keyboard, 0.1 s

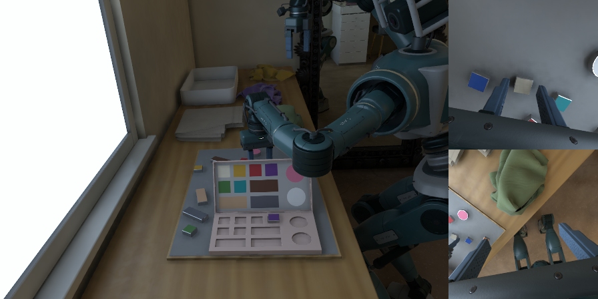R 244 293 1328, 0 100 0, 64 0 77, 110. L 69 567 1000, 0 100 0, -98 0 -18, 44. Base. Camera 605, -4 45 89, 100 8 0

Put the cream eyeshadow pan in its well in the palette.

L> f2
